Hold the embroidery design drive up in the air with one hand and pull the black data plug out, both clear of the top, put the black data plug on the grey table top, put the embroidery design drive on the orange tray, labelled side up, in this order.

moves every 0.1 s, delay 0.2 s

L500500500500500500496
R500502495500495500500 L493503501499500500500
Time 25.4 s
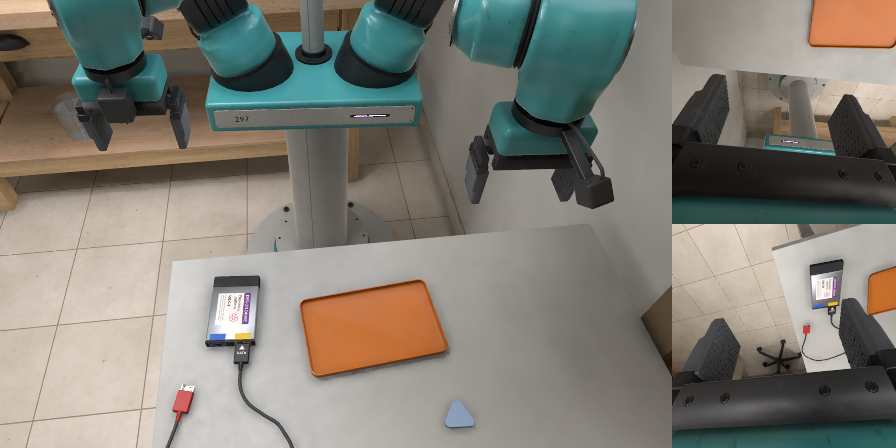C552 R436615377500600501600500503094 L553612351500600500400500496094

R500505488499487500500 L483509501498500500500
R501507484499483500500 L471514502497500500500
R501507484499482500500 L462518503496500500500
R500507485499481500500 L457521503495500500500
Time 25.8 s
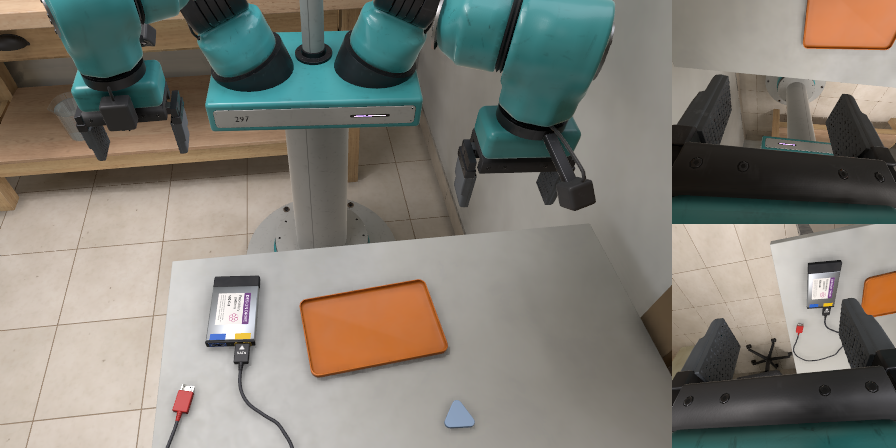C552 R436616374500600500599500515094 L548615351500600498400500496090

R500507485499481500500 L455522503495500500500
R501507485499482500500 L455522503495501500500
R501507485499482500500 L454523503494501500500
R500506486499481500500 L454523503493500500500
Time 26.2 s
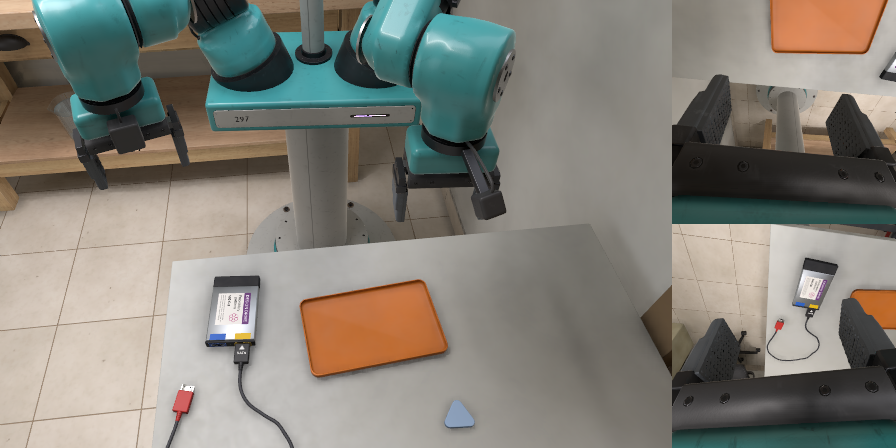C552 R436620367500600499591500542094 L530624353500600491400500496090

R500506487499481499500 L454522503494500500500
R501506487499482499500 L454522503494500500500
R501505487499482500500 L454522503493500500500
R500506487499481500500 L454523503493501500500
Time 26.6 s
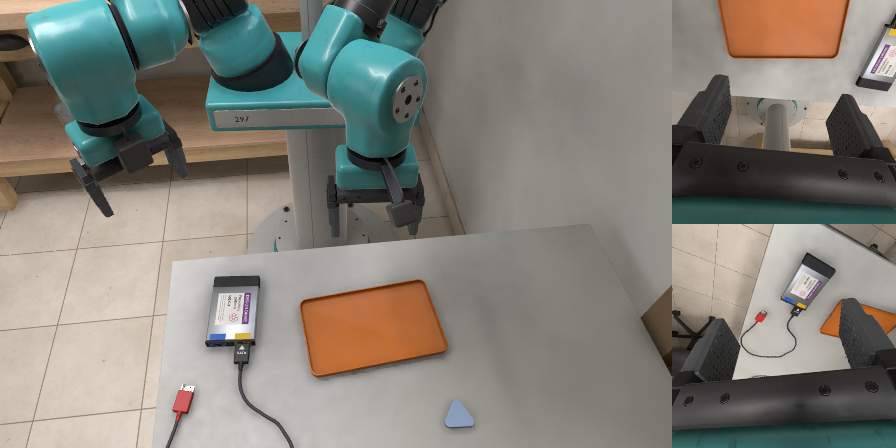C552 R436622361502600498575500566094 L510634354501598482400500497090

R500506487500482499500 L455523503494501500500
R501505487500482499500 L455524503494500501500
R501505488499482500500 L456524503494500501500
R500505488499482500500 L457525503494500500500
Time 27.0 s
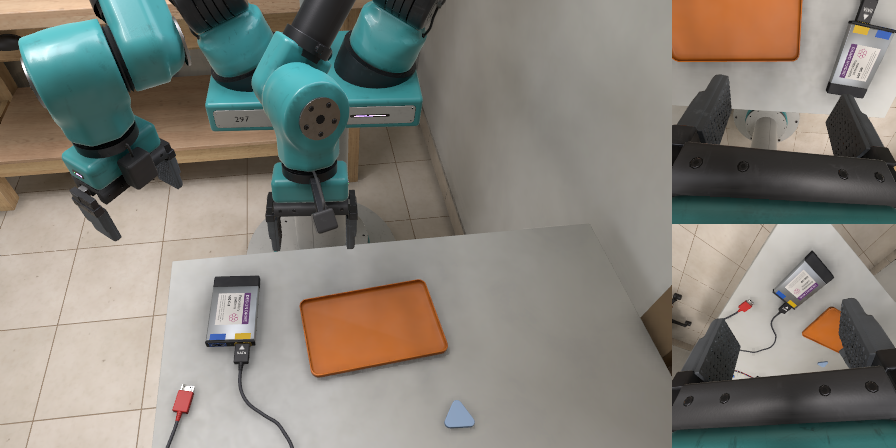C552 R437625356503600499554499584094 L490644355501596473400500497090

R501506488499481499500 L457527503494501500500
R501506488500481499500 L460527502494501500500
R500506487500482499500 L462526502495500500500
R500506487499482500500 L469523501496500500500
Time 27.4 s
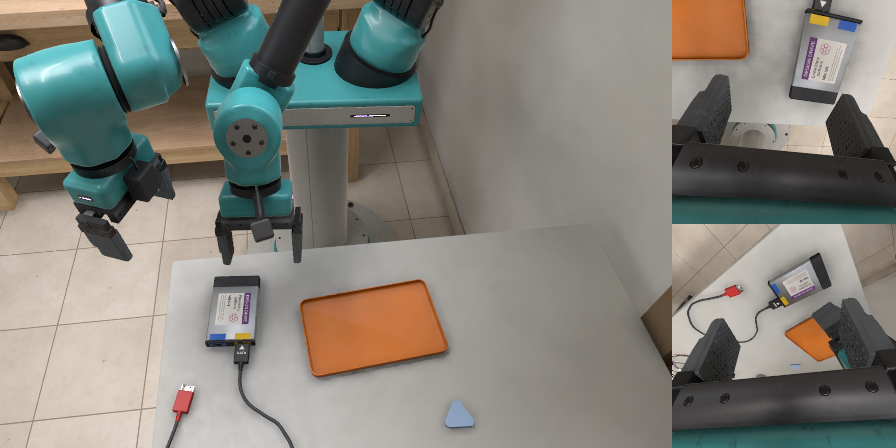C552 R437627351505600498528500596094 L471655357501594465400500498090

R501505488499482500500 L476518501497500500500
R501504491500487499500 L486511501498500501500
R500502496500494499500
hold
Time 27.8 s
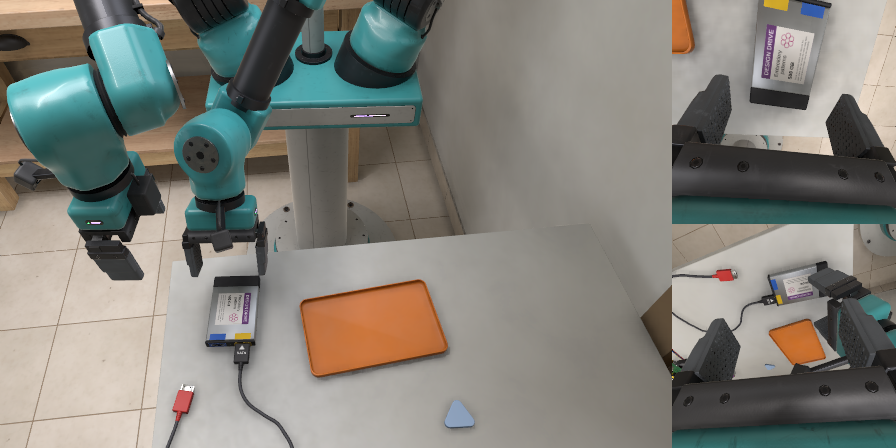C552 R437630345506600500501500600094 L458664357502592460400501497090

L500500499
hold
R500501496500495500500 L501505497
R501505489500488500500 L503512493
R502508484500483500500 L504519491
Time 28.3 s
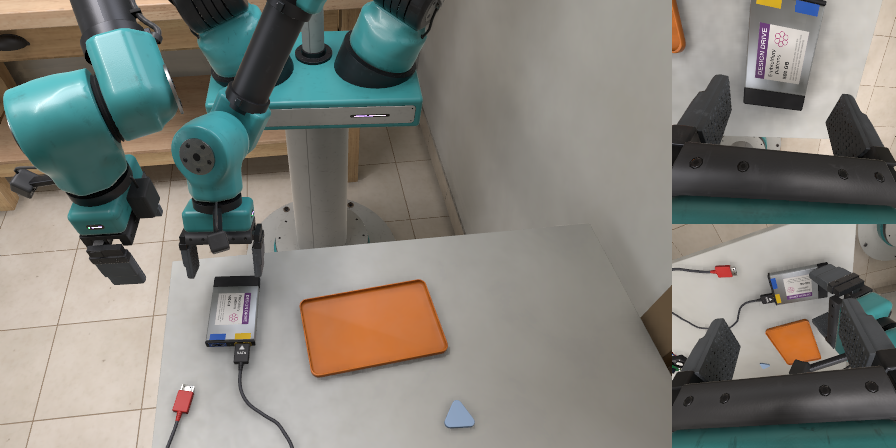C552 R437630345507600500499500600094 L457665357501591459400500497090

R502507484500481499500 L503521492
R501506485501481499500 L502520494
R501506486500481500500 L501517497500499500500
R502506487500481500500 L500514499
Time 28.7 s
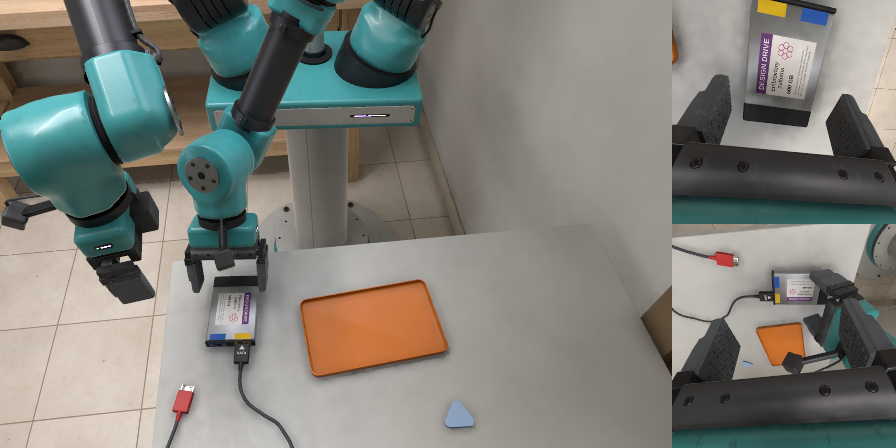C552 R438632339507600502476500597094 L459672354501591459400500497090

R502506487500481499500 L500510499
R501505490501486499500 L500507499
L500503500
hold
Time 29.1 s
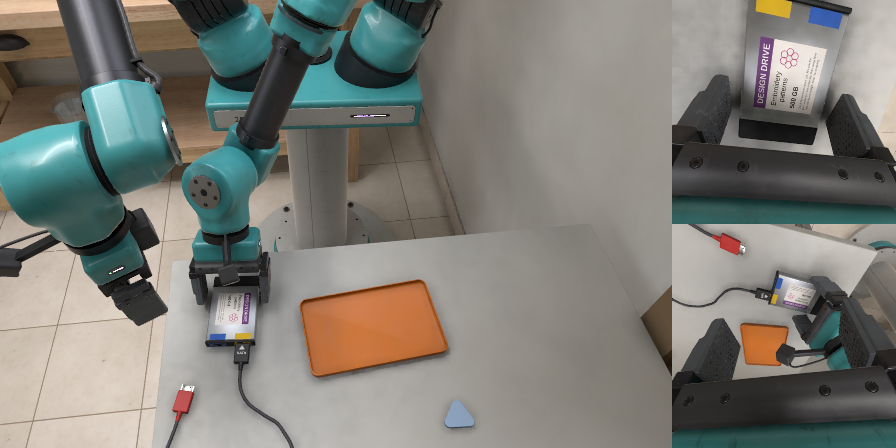C552 R438635333507600504449500586094 L459678353501591459400500496090

hold
L500499500500500501460
L500499500500500501460
L500500500500500500460
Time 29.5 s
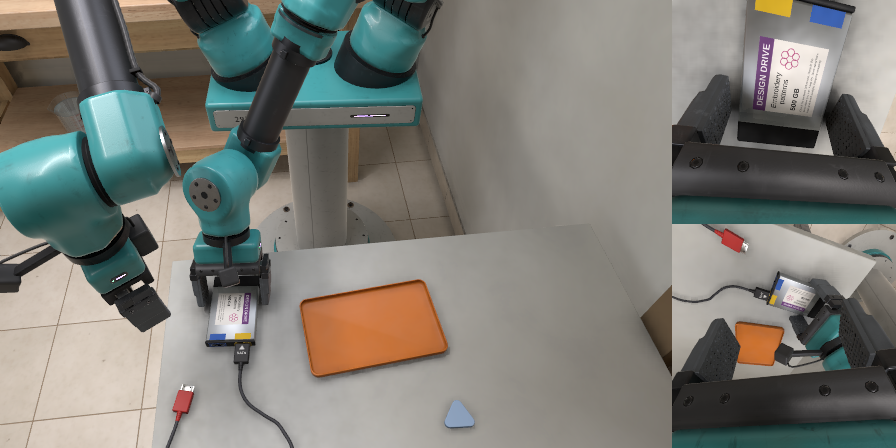C552 R438636332508600506445500583094 L459679353501591459400500497090

L500501500500500500460
L500501500500500500490
L500501500500500500490
L500501500500500500490
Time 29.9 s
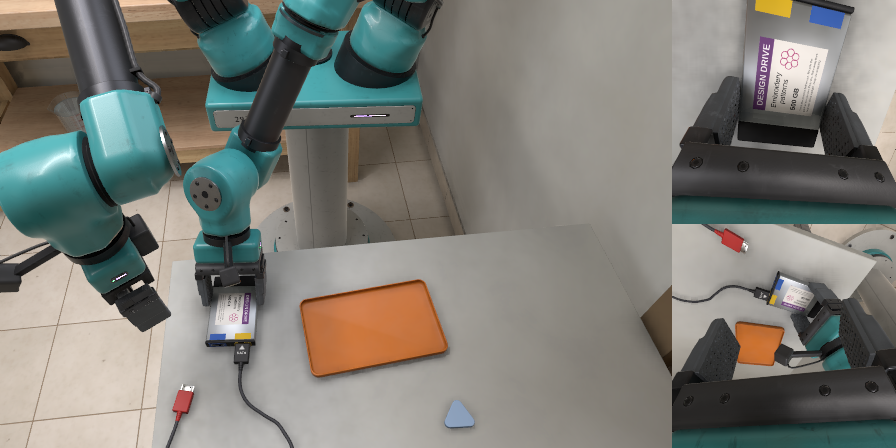C552 R439636332508600505445500583094 L459678353501591459400499497074

R507502498500496500500 L500498500
R518506495500489500500 L500493500
R524508493500484500500 L501487500500501500500
R524508493500482500500 L501483501500502500500
R524508494501481499500 L504480503500504500500
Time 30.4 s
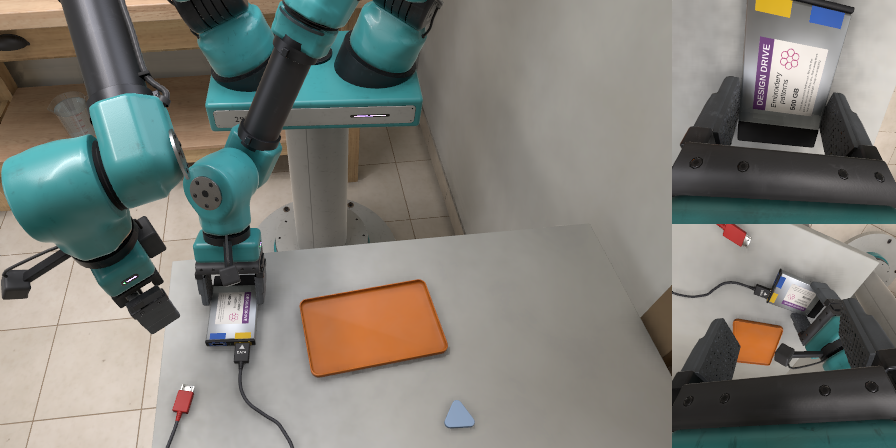C552 R442637331507600506439500579094 L459677353501591460400499497074

R524508494501481499500 L508477504500506500500
R522509495500481500500 L510478505500508500500
R522510495500481500500 L512480505500508499500
R522511496501482500500 L513483506500507499500
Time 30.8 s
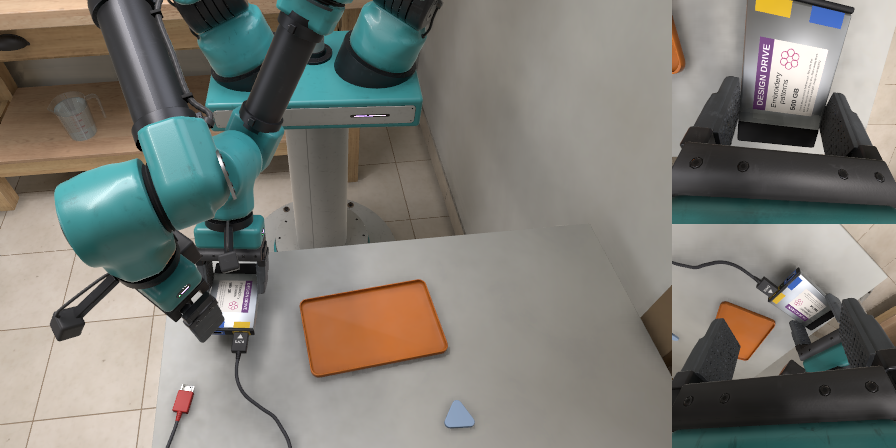C552 R452640328506599509419500559094 L461669354498592460400499503074

R522513497501482500500 L512485505499506500500
R521514497501482500500 L511489505499505500500
R519517499501484500500 L509491504500504500500
R513512500500489500500 L505494503
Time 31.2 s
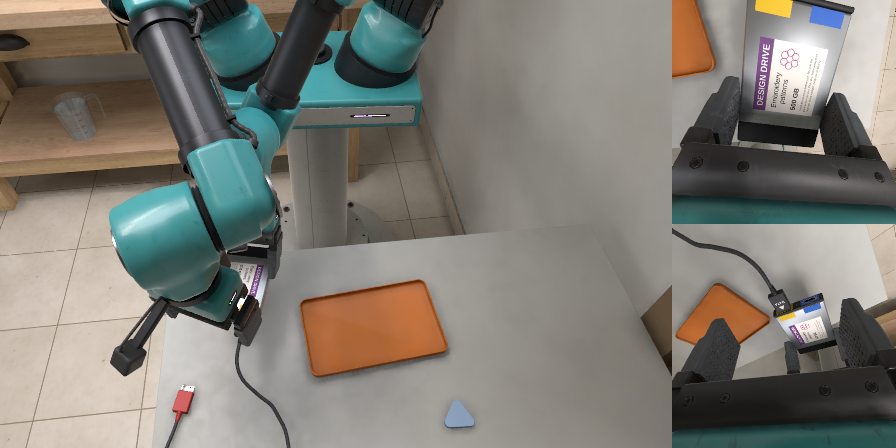C552 R462645327503599511406499534094 L466662357494591460401500514074

R506505500
L500499500
hold
R500500500500500500460
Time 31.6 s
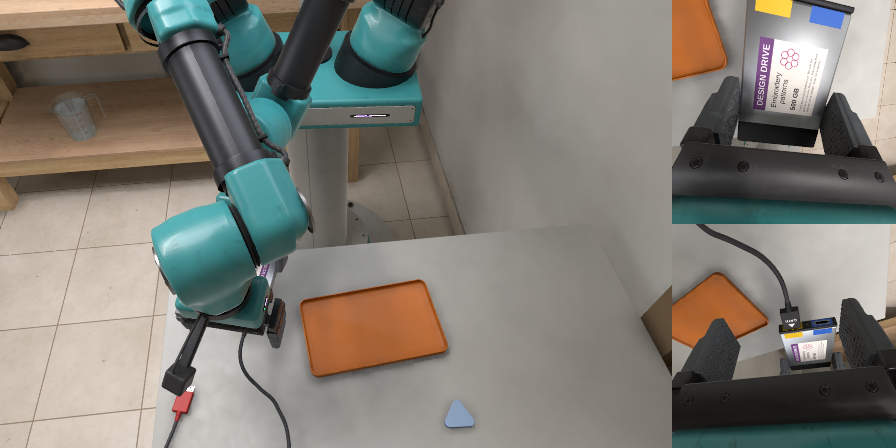C552 R468650326501599512402499517094 L469659358493591460401500517074

R500506504500500499460
R500514511500501499460
R500519515501501499463
R501520514
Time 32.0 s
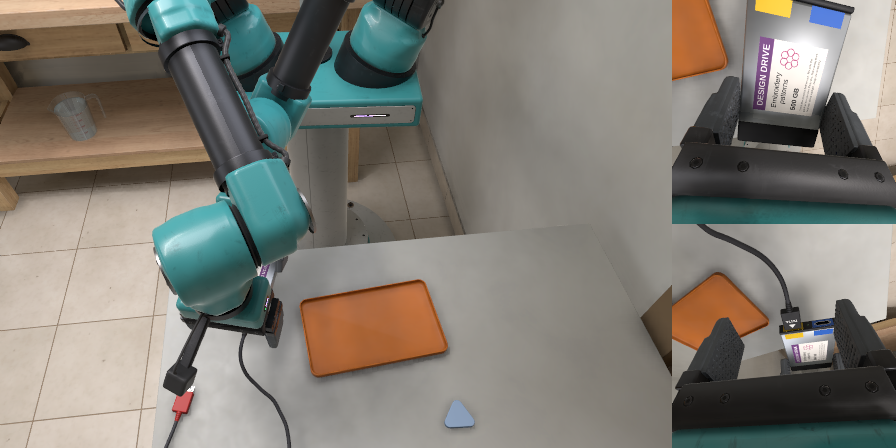C552 R468651327502599512402500517081 L469659358493591460401500517074

R501517510
R501513507
R500508503
R500504501
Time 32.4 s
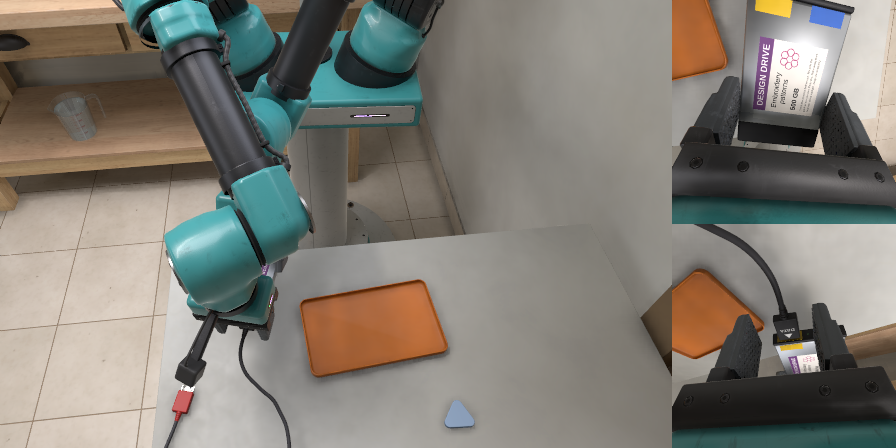C552 R468659333503599513402500518045 L469659358493591460401500517074

hold
hold
R500500500500500500460
R500500500500500500460
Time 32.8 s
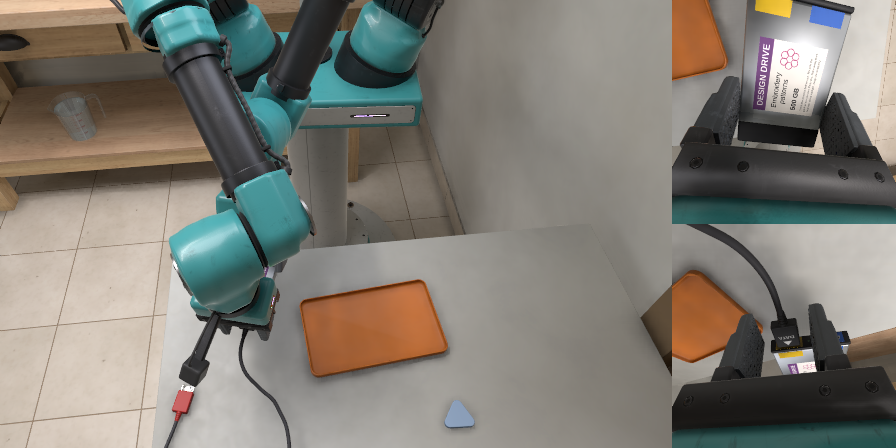C552 R468661333503599513402500518044 L469659358493591460401500517074

R500500500500500500461
hold
hold
hold
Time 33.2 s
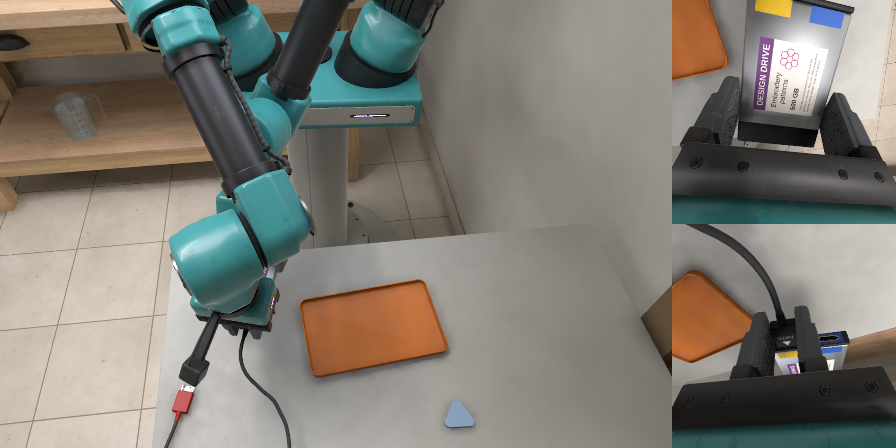C552 R468661333503599513402500518022 L469659358493591460401500517074

hold
R500500497 L500500502
R499500494 L500500503
R498500490 L500500505500501500500
R497499487 L501499508
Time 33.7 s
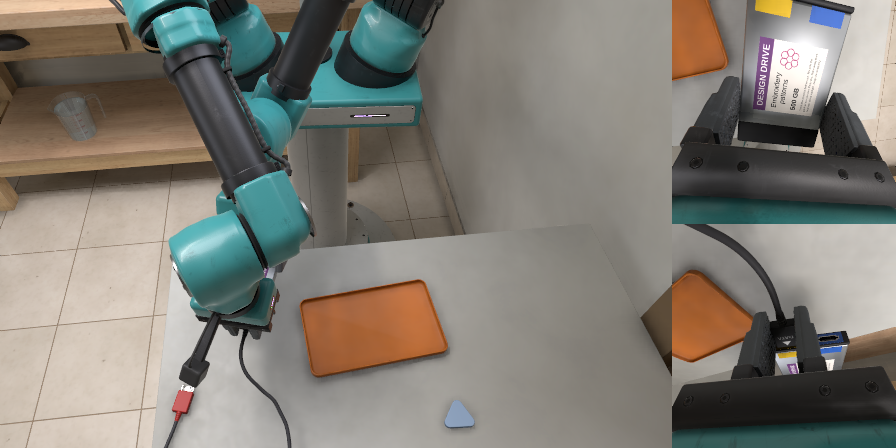C552 R468661333503599514402500518021 L469659358493591460401500517074

R498500487 L501499508
R499501492 L501499505
R499500496
hold
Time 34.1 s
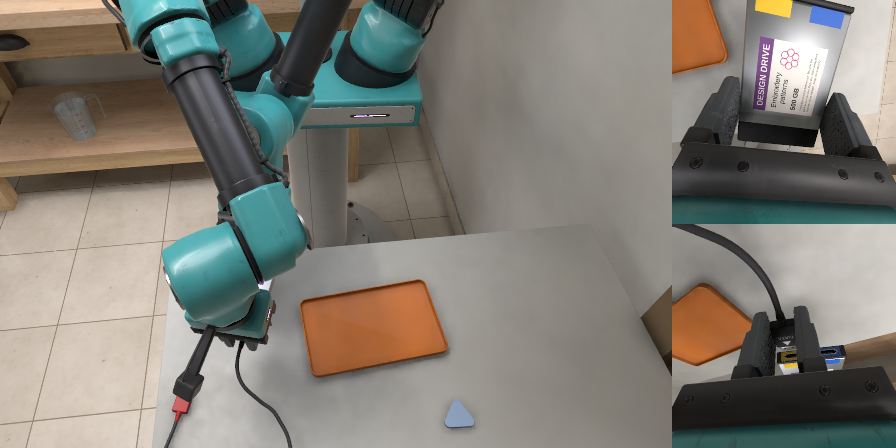C552 R468662329503599513402500518021 L469659360493591460402500518074

hold
R500501500 L502499500500501500500
R499504500 L511500504503505500500
R499507500500499500500 L522500508507510499500
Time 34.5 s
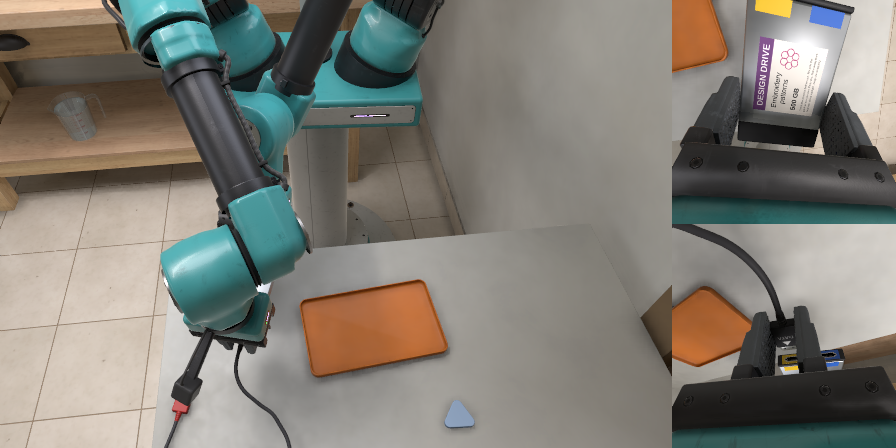C552 R467661328503599513402500518021 L469659360492591460402500518074

R498510500500497500500 L530500509508514498500
R498512501500496500500 L531500509507516497500
R498513501500496500500 L531500508506517497500
R497513501499496500500 L530501506506517497500
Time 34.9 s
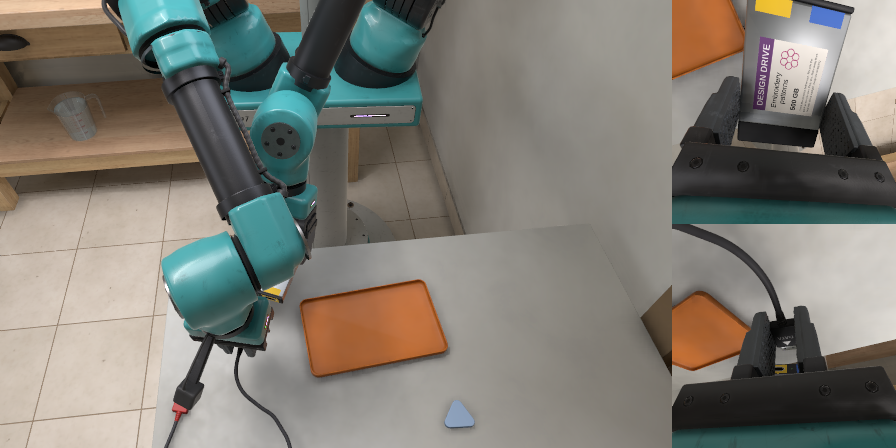C552 R466665328502599513401500515021 L479659364488595470406499534074

R497514500499495500500 L530502503505517497500
R498513500500496500500 L528502500504517497500
R498512500500496500500 L528503497502516497500
R498511500500496500500 L527504494501517498500
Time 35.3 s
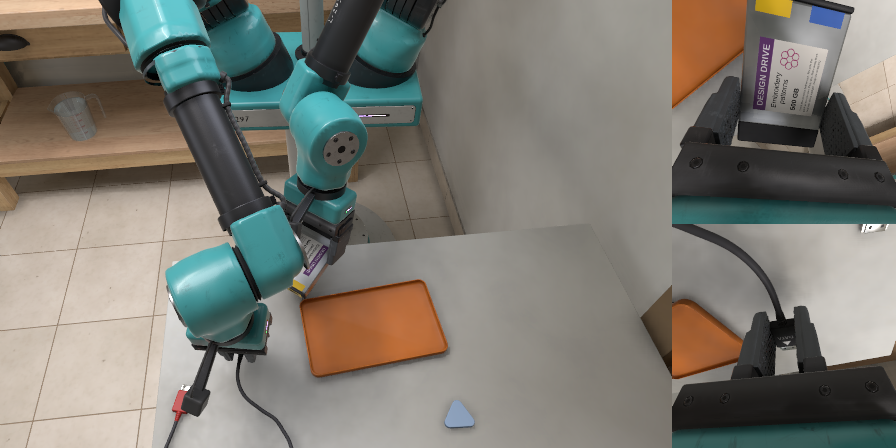C552 R466671328502599513400500509021 L492660366486597481418499557074

R499511501500497501500 L526505490500517500500
R499510501500498501500 L524506488500517501500
R500509500500498500500 L522507485499517501500
R499508499 L520508482498517502500
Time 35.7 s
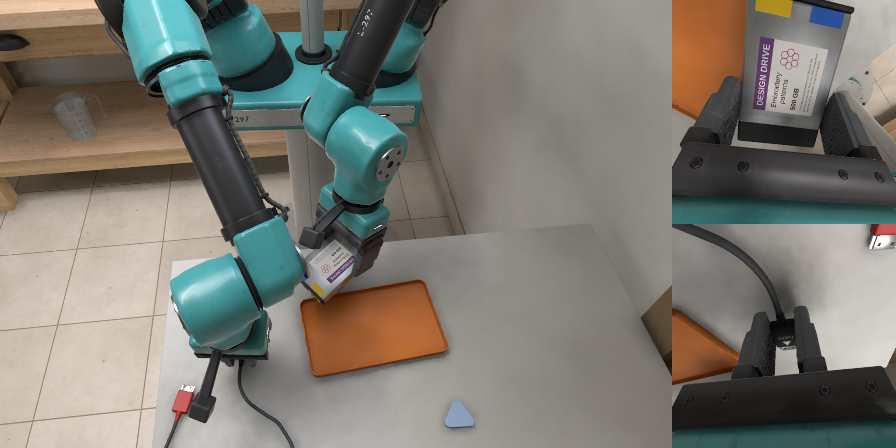C552 R465676329500599513400500504021 L503662363483598486435499576074

R500507500 L517508480497517504500
R500506500 L516509477497517505500
R500505500 L515510475497516506500
R500505500 L513510474497516507500
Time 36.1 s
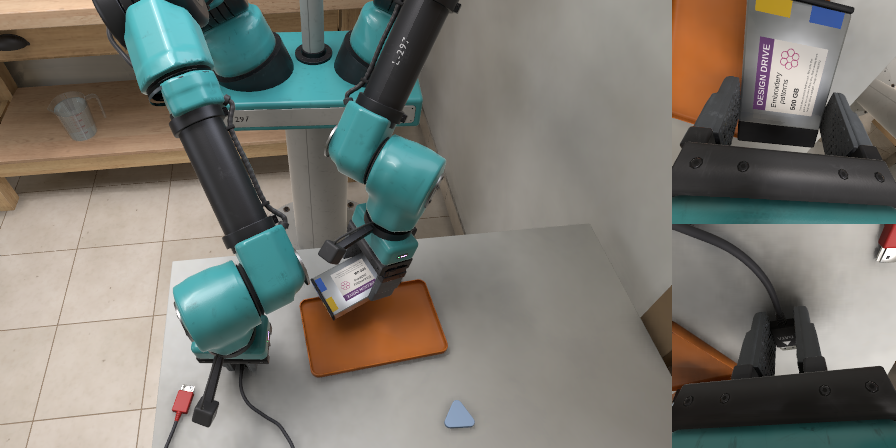C552 R465679329500599513400500502021 L512666355475596489456499590074

R500504500 L511509475497514508500
R500503500 L508507480498511508500
R500502500 L505504488499507505500
hold
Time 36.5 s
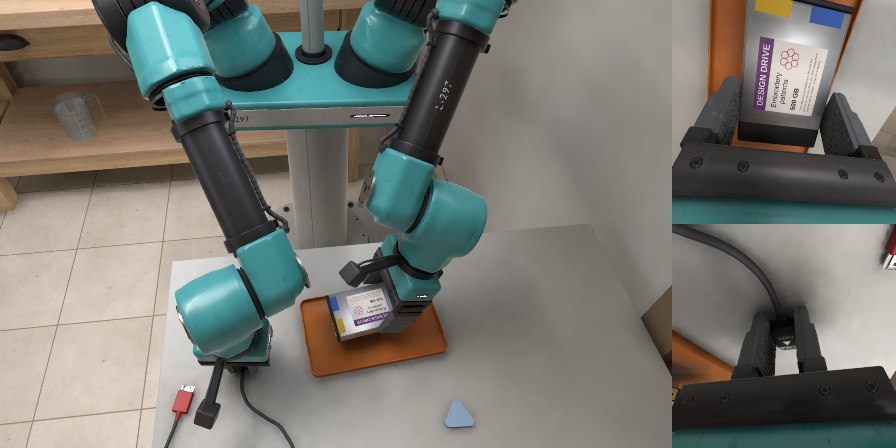C552 R465681329500599513400500502021 L517670344463593492477499597074

hold
hold
R500501500500500500517
hold
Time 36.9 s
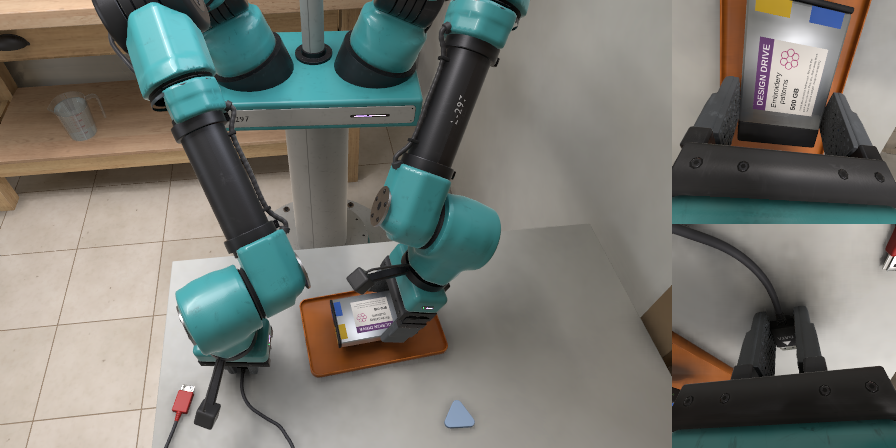C552 R465681329500599513400500502021 L518671342460591493481499598074

hold
hold
R499495500 L500503500
R499485500 L500508500
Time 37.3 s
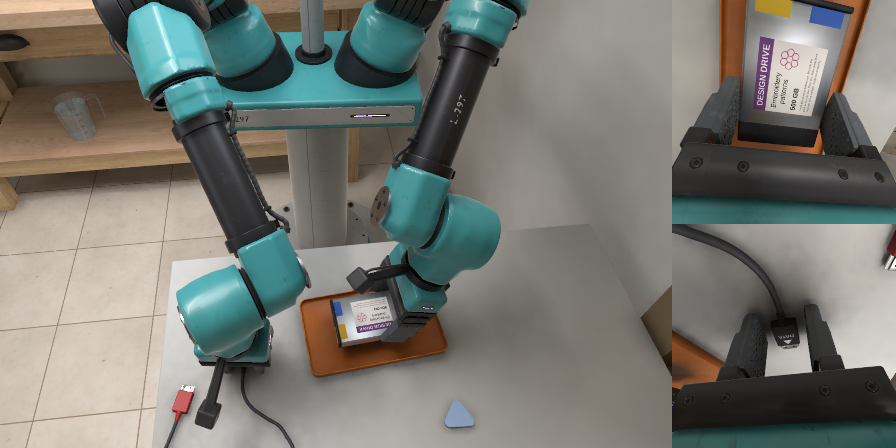C552 R465681329500599513400500502038 L518671342460591493481499598074

R498473502 L500512500
R495464504 L500512500
R490461507 L500509500
R485462510 L500507500
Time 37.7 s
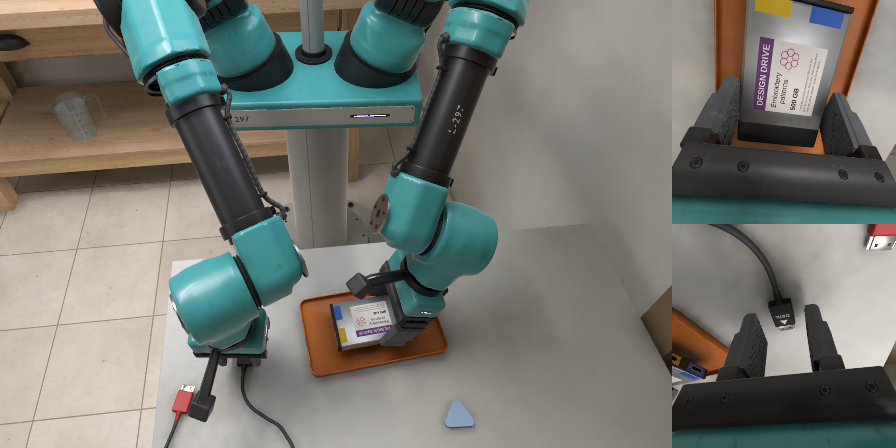C552 R464673329500599513400500503038 L518675342460591493481499598074

R483468511 L500505500
R484476511
R489485508
R495493503
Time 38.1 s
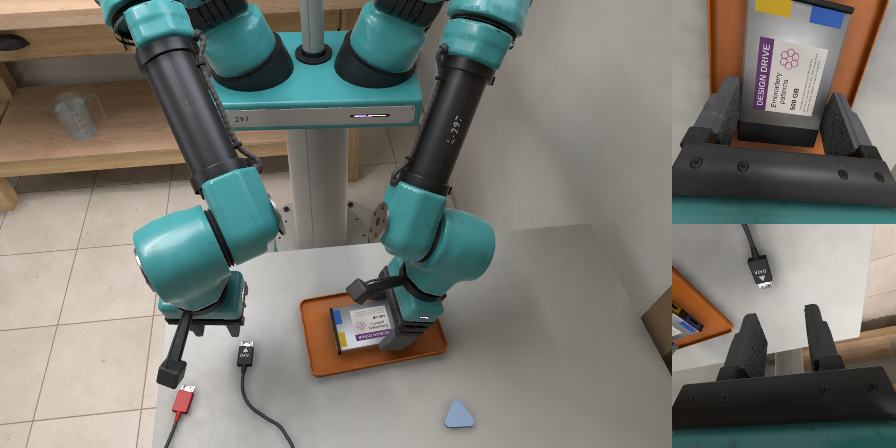C552 R458658333500599513400500502038 L518677342460591493481499598074

hold
hold
hold
L500500500500500500511
hold
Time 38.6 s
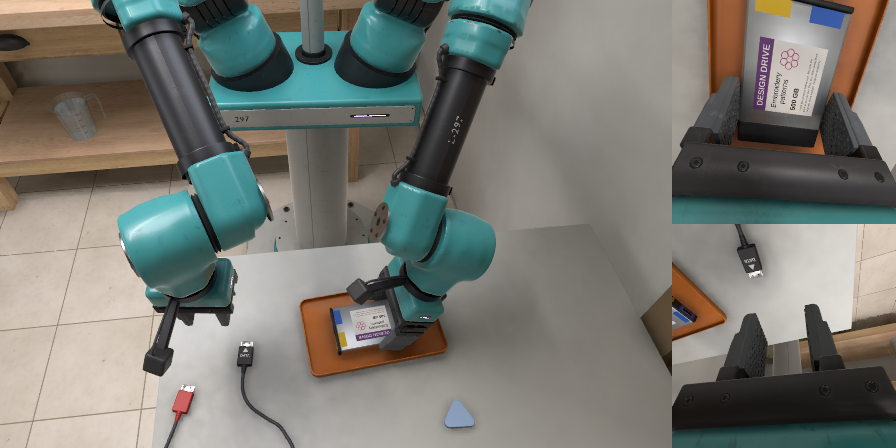C552 R456655335500599513400500502038 L518677342460591493481499598074

hold
hold
L500495500
L500486500
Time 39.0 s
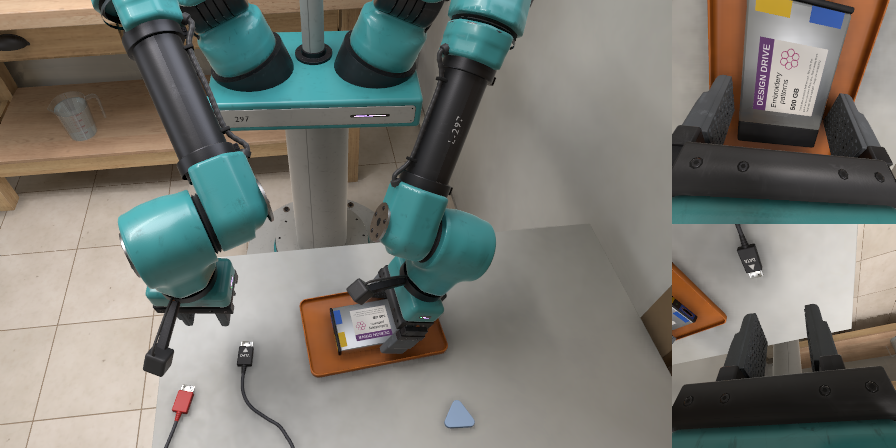C552 R456655335500599513400500502038 L518677342460591493481499598085

L500475502
L500467504
L500461507
L500462510
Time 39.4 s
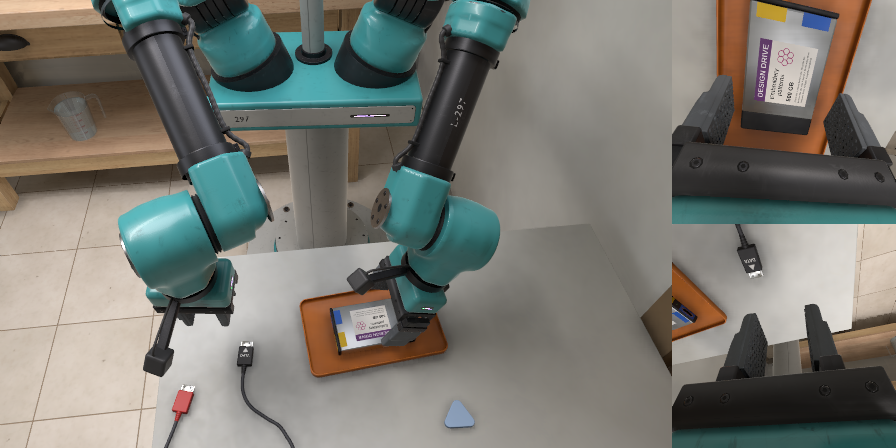C552 R456655335500599513400500502038 L518670343460591493481499598085

L500467511
L499474511
L500484508
L500493504
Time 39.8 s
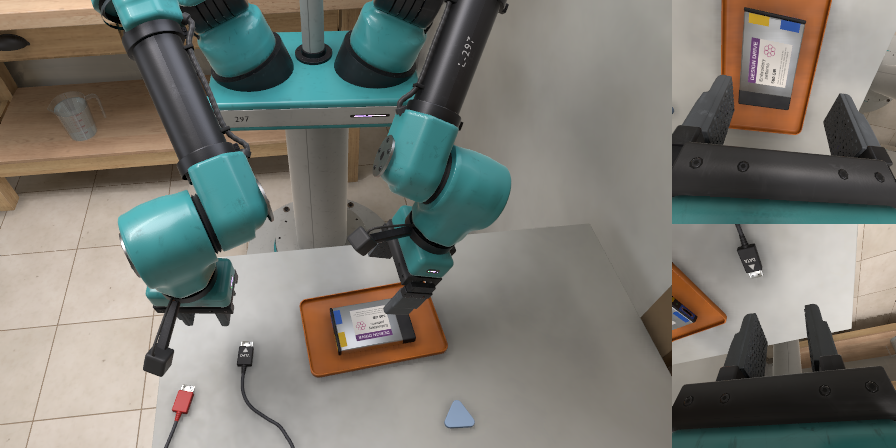C552 R456655335500599513400500502038 L518654347460591493481499598085

hold
hold
hold
hold
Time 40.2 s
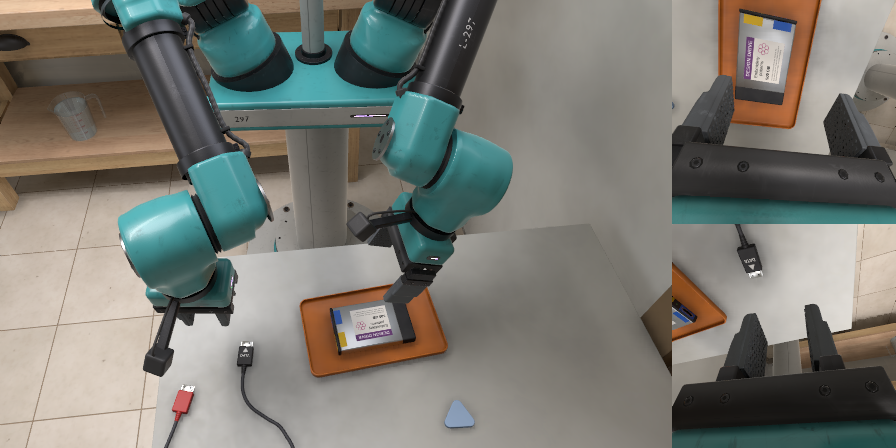C552 R456655335500599513400500502038 L518651349460591493481499598085

hold
hold
hold
hold
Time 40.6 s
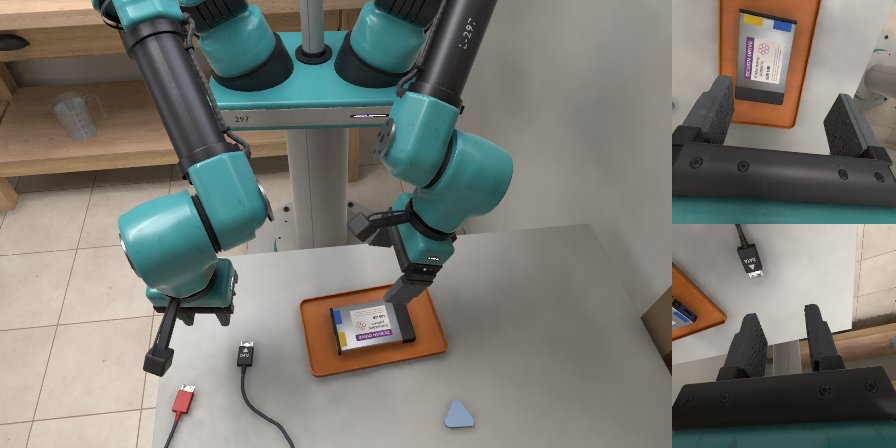C552 R456655335500599513400500502038 L518651348460591493481499598085

hold
hold
hold
hold
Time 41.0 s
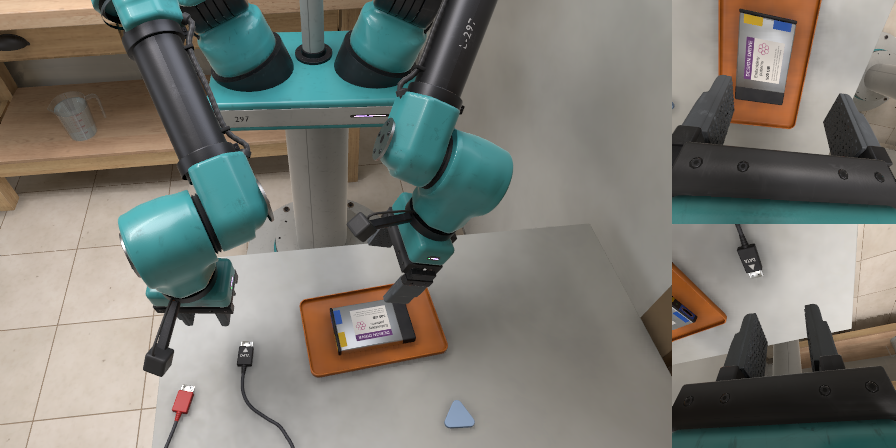C552 R456655335500599513400500502038 L518651348460591493481499598085

done
